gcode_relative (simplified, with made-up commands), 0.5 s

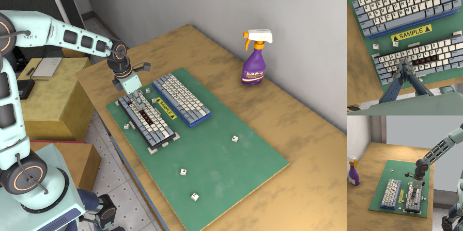R 448 150 1032, 14 0 -99, -1 -100 -1, 0. Base. Camera 243 -511 1754, 30 56 -77, 83 -55 -8

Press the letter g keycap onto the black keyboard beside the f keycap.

G91 G1 X-47.2 Y-14.9 Z14.5 A0.3 B10.9 C-22.5 S27.5
